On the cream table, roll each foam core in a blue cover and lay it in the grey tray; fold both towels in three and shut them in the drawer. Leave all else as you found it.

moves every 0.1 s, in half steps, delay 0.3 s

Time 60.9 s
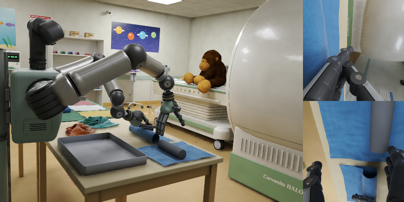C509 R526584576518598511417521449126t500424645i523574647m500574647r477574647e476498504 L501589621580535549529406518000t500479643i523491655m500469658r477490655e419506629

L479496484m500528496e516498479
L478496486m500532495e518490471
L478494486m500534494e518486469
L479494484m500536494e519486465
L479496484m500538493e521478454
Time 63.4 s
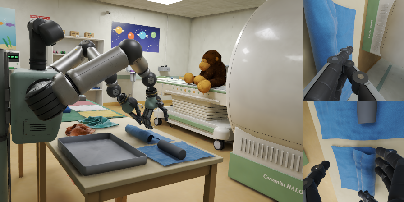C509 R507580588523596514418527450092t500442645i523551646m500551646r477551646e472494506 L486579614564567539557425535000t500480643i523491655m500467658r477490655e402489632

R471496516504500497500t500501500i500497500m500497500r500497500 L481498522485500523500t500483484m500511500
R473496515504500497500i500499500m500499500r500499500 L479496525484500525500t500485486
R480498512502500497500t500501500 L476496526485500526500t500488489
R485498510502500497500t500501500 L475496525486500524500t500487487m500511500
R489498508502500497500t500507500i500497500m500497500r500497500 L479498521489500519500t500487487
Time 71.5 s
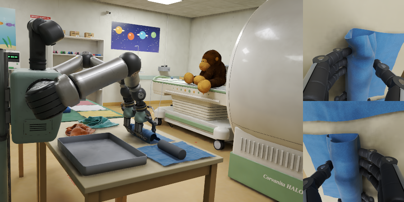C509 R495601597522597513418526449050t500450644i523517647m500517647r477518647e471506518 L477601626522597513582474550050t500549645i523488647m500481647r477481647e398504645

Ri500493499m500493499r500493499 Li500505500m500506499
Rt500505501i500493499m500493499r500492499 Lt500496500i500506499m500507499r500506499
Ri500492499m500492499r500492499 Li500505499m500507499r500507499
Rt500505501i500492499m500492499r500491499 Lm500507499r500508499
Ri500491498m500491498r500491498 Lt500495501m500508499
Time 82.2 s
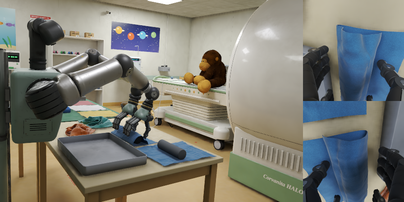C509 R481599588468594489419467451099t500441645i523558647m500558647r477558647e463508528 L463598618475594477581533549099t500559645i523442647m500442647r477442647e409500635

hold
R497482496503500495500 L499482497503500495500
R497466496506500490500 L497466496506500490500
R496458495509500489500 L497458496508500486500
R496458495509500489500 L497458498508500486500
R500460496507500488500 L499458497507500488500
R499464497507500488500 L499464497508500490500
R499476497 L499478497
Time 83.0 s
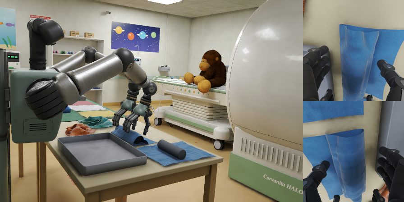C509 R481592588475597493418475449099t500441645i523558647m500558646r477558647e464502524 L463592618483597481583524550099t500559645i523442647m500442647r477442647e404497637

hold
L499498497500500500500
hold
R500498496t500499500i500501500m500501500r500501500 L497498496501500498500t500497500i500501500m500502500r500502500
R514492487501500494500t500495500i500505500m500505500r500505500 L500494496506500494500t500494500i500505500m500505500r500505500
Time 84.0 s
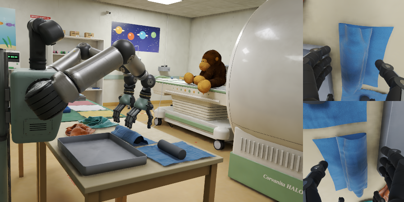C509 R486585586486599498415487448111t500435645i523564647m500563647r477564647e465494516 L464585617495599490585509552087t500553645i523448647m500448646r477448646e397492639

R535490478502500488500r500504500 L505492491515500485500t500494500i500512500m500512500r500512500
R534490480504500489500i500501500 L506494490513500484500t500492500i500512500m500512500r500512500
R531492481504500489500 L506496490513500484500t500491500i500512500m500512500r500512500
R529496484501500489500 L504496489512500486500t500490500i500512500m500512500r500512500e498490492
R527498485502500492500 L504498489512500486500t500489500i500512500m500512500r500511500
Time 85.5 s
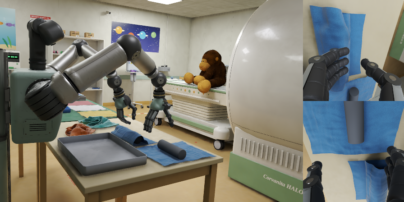C509 R512582574509599505415511448126t500424645i523574646m500574647r477574647e471490503 L470583611539589524576455547023t500524645i523483646m500483646r477483646e392488638

R518504492503500495500e516516493 L509502480510500483500t500498500i500501500m500501500r500501500
R517506494505500496500e510512494 L509502480510500483500
R514506496e506510497 L508502482511500484500
R508502498502500497500 L504502489i500499500m500499500r500499500
L499500493502500497500
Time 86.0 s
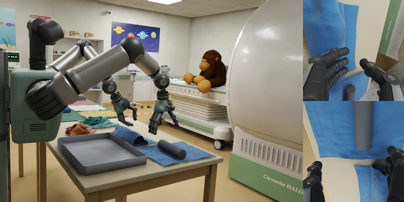C509 R518583572513599508416515448126t500424645i523574646m500574647r477574647e474493500 L473584606552579532567439541021t500521645i523483647m500483646r477483646e398488634

hold
hold
hold
L500498500
R491500500t500504500i500496500m500497500r500496500 L496498503499500502500t500504500i500496500m500495500r500496500
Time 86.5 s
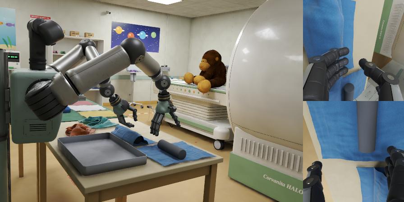C509 R520584572515598509416518449126t500424645i523574646m500574647r477574647e475493500 L474584604557574535563433539020t500520644i523482647m500482646r477482646e403487630

R474498506502500497500t500507500i500493500m500493500r500493500 L492498507497500505500t500507500i500492500m500492500r500492500
R462498511503500495500t500510500i500490500m500490500r500490500 L488498509495500509500t500510500i500489500m500489500r500489500
R457498511503500495500t500510499i500490500m500490500r500490500 L485496510495500509500t500512500i500488500m500489500r500488500
R457498511503500495500t500509499i500490500m500490500r500490500 L487498511495500509500t500513500i500488500m500488500r500488500
R459498512505500496500t500507500i500489500m500489500r500490500 L488498509493500508500t500513500i500488500m500488500r500488500
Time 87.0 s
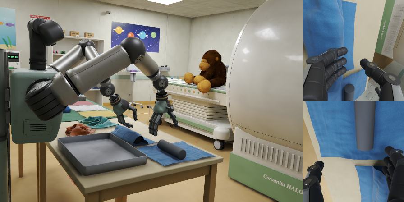C509 R516584573516598510416519449121t500429646i523568647m500568647r477568647e475493499 L473584606555576534565436540029t500524645i523477647m500477646r477477646e402488631

R462498511505500496500t500506500i500489500m500489500r500489500 L488498509493500508500t500513500i500488500m500488500r500488500
R460498510503500495500t500506500i500489500m500489500r500489500 L487498511495500509500t500511500i500490500m500490500r500490500
R459498512503500495500t500507500i500496500m500496500r500496500 L487496511495500509500i500493500m500493500r500493500
R459498512503500495500t500508500i500495500m500496500r500496500 L489496512495500509500
R460498510503500495500t500509500m500497500r500497500 L490498510495500509500
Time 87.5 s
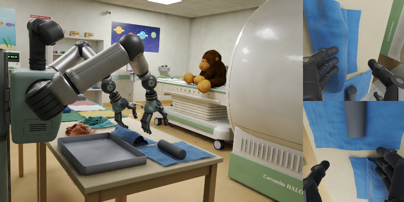C509 R506584577521597513417525449093t500441646i523552647m500552647r477552647e474491498 L470584609549582529570443543064t500541645i523460647m500460647r477460647e395489637

R460500510503500495500t500499500i500498500m500498500r500499500 L488498509495500509500
R460500510505500496500t500500499i500497500m500497500r500497500 L488496509495500509500
R460498510505500496500t500500499i500499500m500499500r500498500 L487496511495500509500
R459498512503500495500t500505500 L488498509495500509500
R459500512503500495500t500504500i500499500m500499500 L488498509495500509500
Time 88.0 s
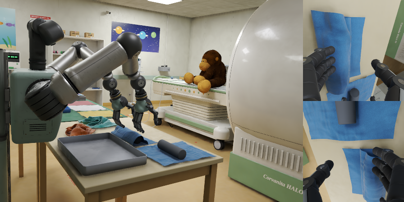C509 R495584581526595516419531450081t500448646i523546647m500546647r477547647e471489500 L467584612542587525575451546074t500546645i523455647m500455647r477455647e390491641

R459498512503500495500t500504500i500498500m500498500r500499500 L487498511495500509500e488500505
R460498510503500495500i500501500m500500499r500500499 L487498511495500509500
R468498508t500503500i500499500m500499500r500498500 L492498507496500507500
Rt500501500i500501500m500501500r500501500
Rr500501500 L499498497
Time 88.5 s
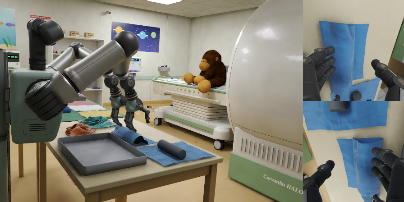C509 R485584585531593518420536451076t500451645i523544647m500545647r477545647e469487503 L464584616534592521578460548074t500546645i523455647m500455647r477455647e386492643

Rr500501500
hold
R497508498t500503500i500497500m500497500r500497500e500502504 L498506499499500502500t500497500i500503500m500503500r500503500
R497526498499500502500t500502500i500499500m500499500r500499500e504512509 L498526499498500503500t500496500i500501500m500502500r500502500
R499538497497500505500t500503500i500498500m500498500r500498500e509522512 L498538499497500505500t500498500m500501500r500501500
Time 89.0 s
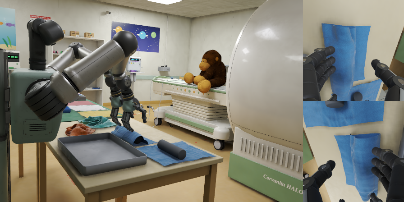C509 R482584586532593519421537451075t500453645i523545647m500545647r477545647e467487505 L463584616532593519579463548074t500546645i523455647m500455647r477455647e385492644

R501538498496500507500i500498500m500498500r500498500 L499538497497500505500t500499500m500501500r500501500
R499532497497500505500t500502500 L499530497497500505500t500497500i500502500m500502500r500502500
R497528496498500503500t500503500i500498500m500498500r500498500 L497528496497500505500t500499500i500501500m500501500r500501500
R497522496498500503500t500501500i500499500m500499500r500499500 L497524496498500503500i500502500m500501500r500501500
R497522498498500503500 L497522496498500503500t500501500
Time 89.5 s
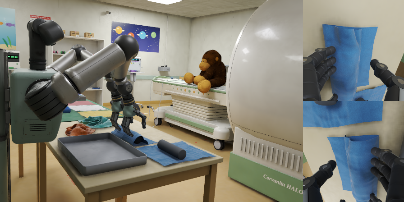C509 R482592586528594517419533451070t500455645i523543647m500543647r477543647e468490507 L463592617528594517581467549070t500544645i523456647m500457647r477456647e388495645

R498522499498500503500 L499520497498500503500e510522510
R499518497497500505500 L499518497498500503500e512528511
R499514497 L498514499498500503500e510522508
R499512497498500503500 L498512499498500503500
R499506497 L499506497
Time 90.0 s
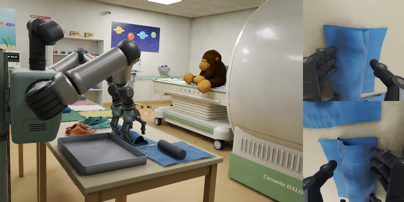C509 R481599586525596515418529450068t500456645i523542647m500542647r477542647e470495510 L463599616524596515582471550068t500543645i523458647m500457647r477457647e391499646

R499502497501500503500 L499500497499500502500
hold
R499498497500500500500
L499498497
hold
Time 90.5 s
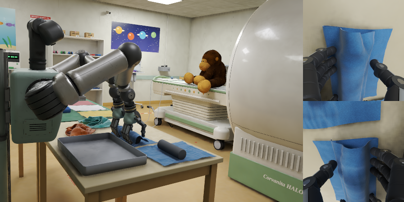C509 R481601585522597514417526450068t500456645i523542647m500542647r477542647e471497510 L462601617522597513583474550068t500543645i523458647m500458647r477457647e392502647

Rt500501500i500498500m500498500r500498500 Lt500498500i500502500m500502500r500502500
Rt500505500i500495500m500495500r500495500 Lt500495500i500505500m500505500r500505500
hold
Rt500505500i500495500m500495500r500495500 Lt500495500i500505500m500505500r500505500
Rt500505500i500495500m500495500r500495500 Lt500495500i500505500m500505500r500505500
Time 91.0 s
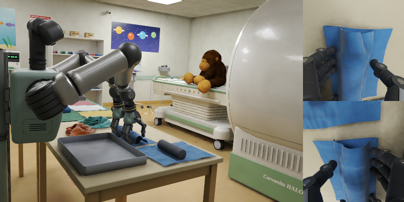C509 R481601586522597513417526450067t500457645i523541647m500541647r477541647e471497510 L463601617522597513583474550067t500543645i523459647m500458647r477458647e393502647

Rt500505500i500495500m500495500r500495500 Lt500495500i500505500m500505500r500505500
Rt500505500i500495500m500495500r500495500 Lt500495500i500505500m500505500r500505500
Rt500505500i500495500m500495500r500495500 Lt500495500i500505500m500505500r500505500
Rt500505500i500495500m500495500r500495500 Lt500495500i500505500m500505500r500505500
Rt500506500i500495500m500495500r500495500 Li500506500m500505500r500505500
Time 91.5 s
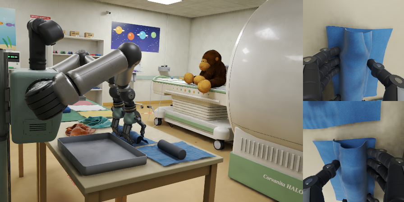C509 R481601586522597513417526450053t500464645i523534647m500534647r477534647e471497510 L463601617522597513583474550053t500536645i523466647m500466647r477465647e393502647

Rt500501500i500494500m500494500r500494500 Lt500499500i500506500m500506500r500505500
Rt500501499 Li500506500r500506500
Ri500494499m500493499r500494499 Li500506499m500506499
Rt500501499i500494499m500493499r500493499 Lt500499499i500507499m500507499r500506499
Rt500501499m500493499 Lt500499499r500507499
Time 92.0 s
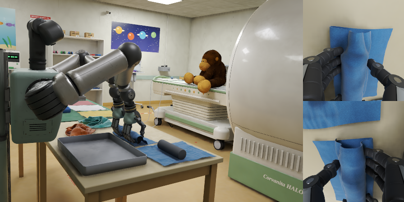C509 R481601585522597513417526450050t500463646i523527647m500531647r477531647e471497510 L462601617522597513583474550051t500537645i523472647m500468647r477469647e393502647

Rt500501500i500495500r500494500 Lt500499500i500506500
Rt500501500i500495500m500494500r500494500 Lt500499500i500506500m500506500r500506500
Rt500501500i500495500m500494500r500494500 Lt500499500i500506500m500506500r500506500
Rt500501500i500495500m500494500r500493500 Lt500500499i500507499m500506499r500506499
Rt500500499i500494500m500493499r500493499 Li500507499m500507499r500507499
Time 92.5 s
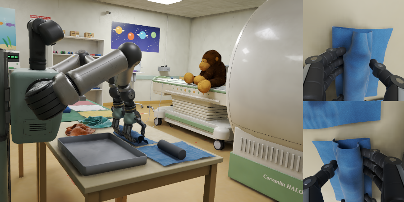C509 R481601586522597513417526450050t500459645i523522647m500526647r477526647e471497510 L463601617522597513583474550051t500541645i523477647m500472647r477473647e393502647

Ri500494500m500492499r500492499 Lt500499500i500507499m500507499r500507499
Rt500500499i500494500r500492499 Lt500499500i500507499
Rt500501500i500493499m500493499r500493499 Lt500499500i500507499m500506499r500506499
Rt500501500i500493499m500493499r500493499 Lt500499500i500507499m500506499r500507499
Rt500501500i500493499m500493499r500493499 Lt500499500i500507499
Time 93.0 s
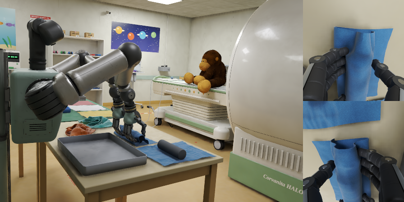C509 R481601585522597513417526450049t500454645i523516647m500521647r477521648e471497510 L463601617522597514583474550050t500546645i523483647m500478647r477478647e393502647

Ri500493499m500493499r500493499 Lt500499500i500506499m500506499r500506499
Ri500493499m500493499r500493499 Li500506500m500505500r500506500
Rt500503500i500493499m500493499r500493499 Li500506500m500505500r500506500
Rt500504501i500493499m500493499r500493499 Li500507499m500506499r500507499
Ri500493499m500493499r500492499 Li500508499m500507500r500508499
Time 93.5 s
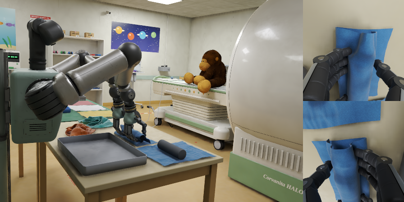C509 R481601585522597513418526450049t500449644i523509647m500515647r477515648e471497510 L463601617522597514583474550050t500550644i523488647m500482647r477483647e393502647

Rt500505501i500493499m500492499r500492499 Lt500496501i500508499r500508499
Rt500505501m500492499r500492499 Li500507499m500507499r500508499
Rm500492498r500491498 Lt500495501m500509499r500509499
Rm500491498r500490498 Lt500495500m500509498r500509498
Rt500508500i500496498m500495498r500494497 Lm500509498r500507498
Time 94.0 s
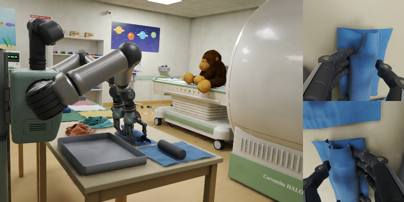C509 R481601585522597513418526450048t500445644i523505648m500511648r477511649e471497510 L463601617522597513583475550050t500554644i523495648m500486648r477487648e393502647

Rt500511501i500495498m500495498r500494497 Lt500491500i500504498m500505497r500506497
Lt500489501i500504498m500505498r500506497
Rt500511501 L499498497
hold
hold
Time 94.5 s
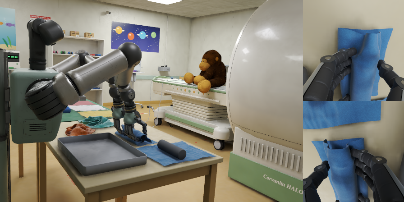C509 R481601585522597513418526450048t500443644i523503648m500509648r477509648e471497510 L462601617522597513583475550050t500556644i523497647m500489648r477490648e392502647

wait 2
R497482496497500510500 L497484496494500506500
R496468495492500518500 L496468495488500514500
R494464494491500520500 L496464495486498517500
R492468493488500521500 L494470494487498520500
R490474492487500523500 L490474492486500522500
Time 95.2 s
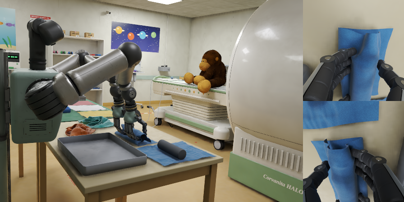C509 R481599585517598512416521449048t500443644i523502648m500509648r477509648e472497510 L462599616519598511584479550050t500556644i523497647m500489648r477490648e392502647

R489478491485500526500 L489476491482500524500
R485480489485500526500 L485480489481500526500
R484484489487500527500 L484484489484498525500
R483492486486500529500 L484492487482498524500
R486500488487500527500 L486500488482498524500e533502482
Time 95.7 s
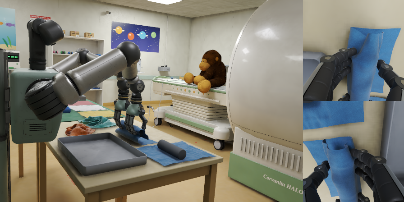C509 R479592584496600500415496448048t500443644i523502648m500509648r477509648e470496511 L459592615498600496586504552049t500556644i523497647m500489648r477490648e394500645

R488510493489500524500 L490508492484498521500e535498478
R493516496492500518500 L496514495487500516500e532496479
R498518499496500511500 L501516498492500510500e528502483
R503518502497500505500 L508518502497498505500
R507516504 L510516503
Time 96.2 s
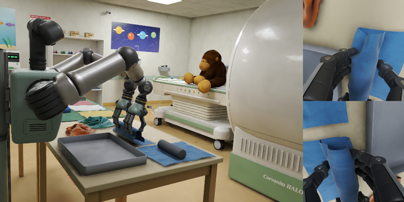C509 R475592581472595489418470450048t500443644i523502647m500509648r477509648e468501518 L456592612477595480582530550049t500556644i523497647m500489648r477490648e401499641

R508512507 L511512504500500500500
R508508507 L511508504
R510506506 L511506504
R509506505 L511506504
R509506505 L511506504
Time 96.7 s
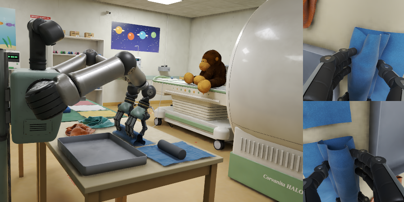C509 R477596583468594486420466451048t500443644i523502647m500509648r477509648e466505523 L458596614473594478580535549049t500556644i523498647m500489648r477489648e406501638

R510504506 L511504504
R510504506 L513504505
R510504508 L513504505
R510502506 L513502505
R510502506 L513502505
